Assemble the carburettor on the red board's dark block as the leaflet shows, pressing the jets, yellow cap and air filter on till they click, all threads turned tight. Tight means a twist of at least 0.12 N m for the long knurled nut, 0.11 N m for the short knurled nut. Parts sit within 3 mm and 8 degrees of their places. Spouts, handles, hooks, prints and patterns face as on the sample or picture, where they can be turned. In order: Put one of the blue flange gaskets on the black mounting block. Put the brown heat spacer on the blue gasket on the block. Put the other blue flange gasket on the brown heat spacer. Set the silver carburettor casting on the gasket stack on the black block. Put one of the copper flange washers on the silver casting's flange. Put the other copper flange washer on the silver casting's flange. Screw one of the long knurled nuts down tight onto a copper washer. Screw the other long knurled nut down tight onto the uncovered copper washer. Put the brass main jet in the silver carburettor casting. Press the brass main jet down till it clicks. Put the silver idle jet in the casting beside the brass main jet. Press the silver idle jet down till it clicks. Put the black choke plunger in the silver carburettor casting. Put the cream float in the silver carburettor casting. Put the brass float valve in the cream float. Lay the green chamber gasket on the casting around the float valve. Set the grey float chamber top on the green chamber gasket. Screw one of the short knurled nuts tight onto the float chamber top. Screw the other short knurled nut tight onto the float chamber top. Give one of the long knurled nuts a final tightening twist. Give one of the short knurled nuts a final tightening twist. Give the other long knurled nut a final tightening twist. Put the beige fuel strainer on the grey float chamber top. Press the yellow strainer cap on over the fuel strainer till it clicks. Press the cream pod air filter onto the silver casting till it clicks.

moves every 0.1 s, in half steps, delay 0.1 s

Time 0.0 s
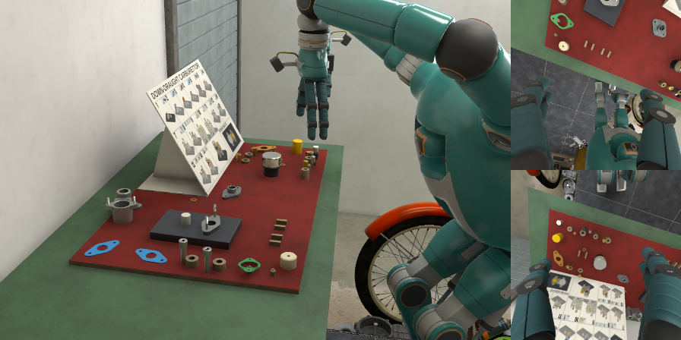C523 R542585604500600500515500401126t500425646i512574647m488574647e562540676 L528581515500600500485500599126t500575645i512426647m488426647e582536466

hold
R500492500e488512500 L500492500e492512496
R502476500500500502500e474522497 L502476502e480522491
R500460502e468520493 L500460500500500502500e476518493
R500452502e470512487 L500450500e478510497
R500454500e471508485 L502454500e478506503
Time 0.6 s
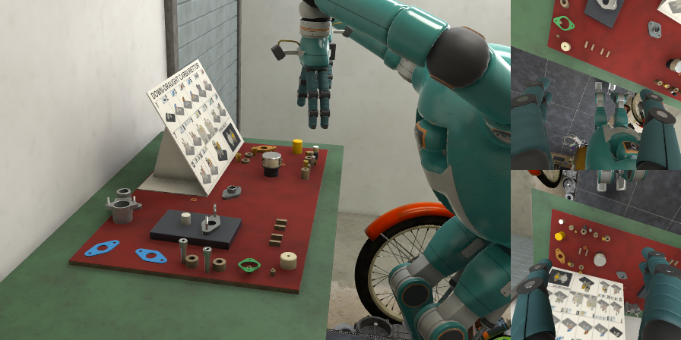C523 R542578605499600500515500401126t500425646i512574647m488574647e558543675 L528574515499600500485500599126t500575645i512426647m488426647e579539465

R498464500e477504485 L500464500e482502505
R496482500e479516485 L496484500500500498500e484514505
R498498500e481526485 L496502500e486520505
L498508500500500498500e492516502
Le498506500
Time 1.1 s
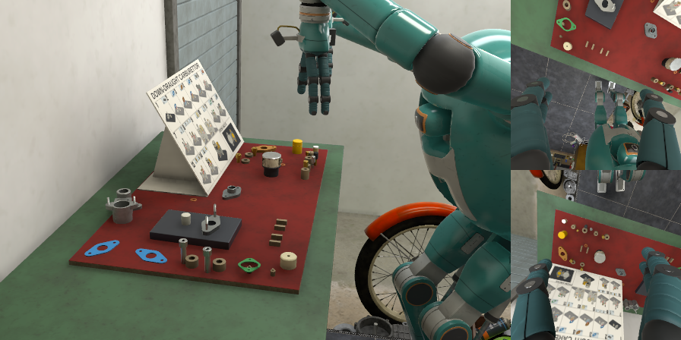C523 R542572604500600500515500401126t500425646i512574647m488574647e552547672 L528569515500600500485500599126t500575645i512426647m488426647e574542466

hold
R500500500502500500500
R500504508502500498500 L502502494500496500500
R503504528502496494500e519494525 L505502480500484500500e519486483
R508508552502492488500e538484547 L509504462500470500500e537470473
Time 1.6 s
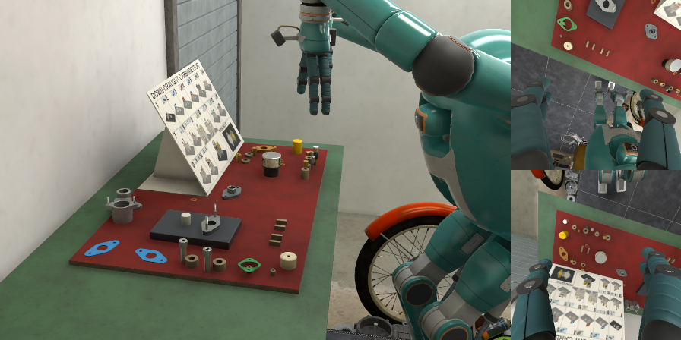C523 R542572606501600501515500401126t500425646i512574647m488574647e552547672 L528569514500600500482500598126t500575645i512426647m488426647e574542465

R513510570503490482500e554476560 L514504443500456500500e553466462
R511512572503490482500e556476554 L517506429500444500500e558474456
R508508556504492488500e543482538 L517510421500438500500e556490456
R505506534502494492500e527488521 L517512417500436500500e552500458
L519512415500434500500
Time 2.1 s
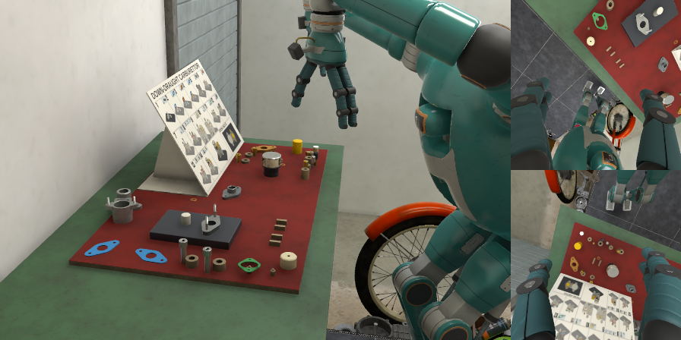C523 R544575622514599504523501403126t500425646i512574647m488574647e564542685 L532571496500600500438500579126t500575645i512426647m488426647e587536455

L519510415500434500500
R500500500 L519510417500434500500
L517510421500438500500
L515508427498444498500
L512506440498454498500
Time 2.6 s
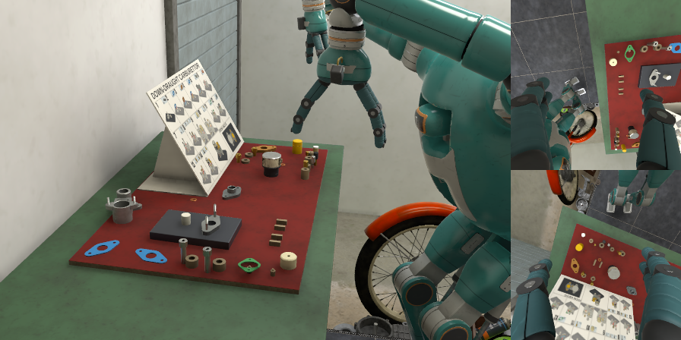C523 R544575623515599504524500403126t500425646i512574647m488574647e566542686 L538574474500600501404500529126t500575645i512426647m488426647e601539445

L508506458500466500500
L505504476500480500500
hold
hold
hold
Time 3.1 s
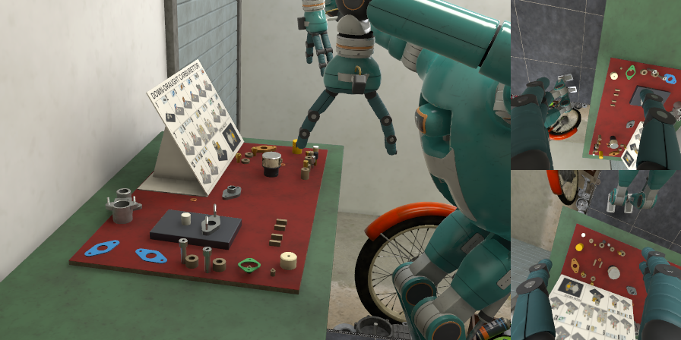C523 R544575623515599504524500403126t500425646i512574647m488574647e566542686 L539575466500600500400500508126t500575645i512426647m488426647e606540443

hold
hold
L500500500 B504503495
B513509486
B523516476
B532522467
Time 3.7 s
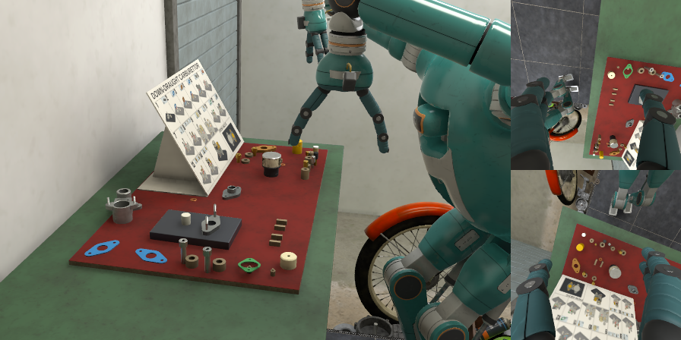C523 R543575624514599503521500402126t500425646i512574647m488574647e566542686 L534574467500600500401500511126t500575645i512426647m488426647e602540442

B539527460
B544530454
B547531451
B547531451
B544530454
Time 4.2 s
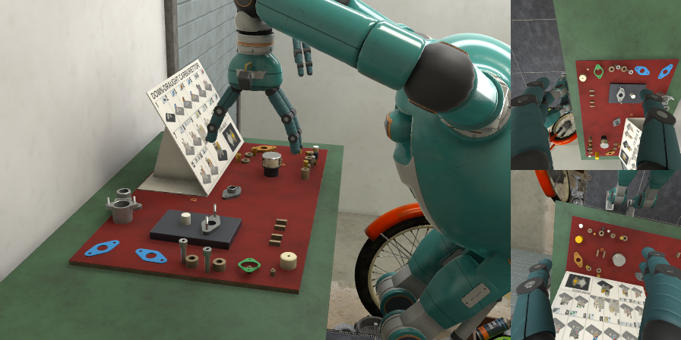C523 R531575622515599501505500400126t500425646i512574647m488574647e564542680 L496575468500600500404500527126t500575645i512426647m488426647e562540434

B540527458
B534523464
B526517473
B516511483
hold
